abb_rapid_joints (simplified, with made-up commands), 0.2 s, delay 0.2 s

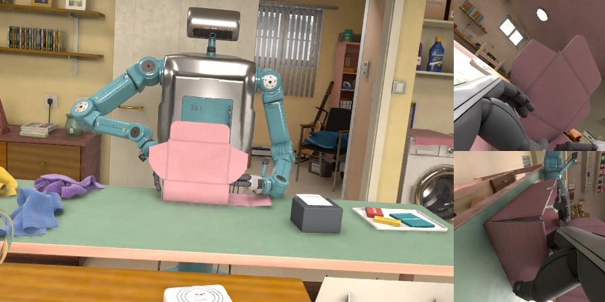R joints 34 52 -60 120 30 -36 -29, 446 -130 33, 62 -1 -78, 8 100 5, 38, tips 15 30 125, 21 83 125, 4 83 126. L joints 5 18 -15 87 129 -44 -31, 440 74 75, -2 -100 2, -98 1 -19, 48, tips 16 -17 121, 21 -79 125, 4 -80 125. Torso joints 305. Base. Camera 2008 -30 460, -98 6 -18, 5 100 8
T_ROB_R: MoveAbsJ [33.8,51.5,-60.4,120.4,29.6,-35.5,-28.6], v10, fine, tool0;
T_ROB_R: g_MoveTo 38.4;
T_ROB_R: Set_thumb [15.3,29.6,124.7];
T_ROB_R: Set_index [21.1,83.4,125.1];
T_ROB_R: Set_middle [4.5,82.5,125.5];
T_ROB_L: MoveAbsJ [4.8,18.0,-15.4,86.9,128.8,-44.0,-31.2], v10, fine, tool0;
T_ROB_L: g_MoveTo 47.8;
T_ROB_L: Set_thumb [15.5,-16.7,120.8];
T_ROB_L: Set_index [21.1,-79.3,125.4];
T_ROB_L: Set_middle [4.1,-79.6,125.5];
Set_torso [304.6];
Set_base [0.0,0.0,0.0];

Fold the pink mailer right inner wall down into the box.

T_ROB_R: MoveAbsJ [28.1,51.9,-58.7,120.7,16.8,-30.4,-30.6], v150, fine, tool0;
T_ROB_R: g_MoveTo 32.2;
T_ROB_R: Set_thumb [15.4,35.8,124.8];
T_ROB_R: Set_index [21.1,82.7,126.1];
T_ROB_R: Set_middle [4.1,82.3,125.5];
T_ROB_L: MoveAbsJ [4.5,18.1,-15.6,85.8,128.5,-44.4,-31.4], v50, fine, tool0;
T_ROB_L: g_MoveTo 58.6;
T_ROB_L: Set_thumb [2.9,-4.5,120.2];
T_ROB_L: Set_index [21.1,-79.5,125.7];
T_ROB_L: Set_middle [0.8,-76.8,124.7];
Set_base [-0.1,0.1,0.0];
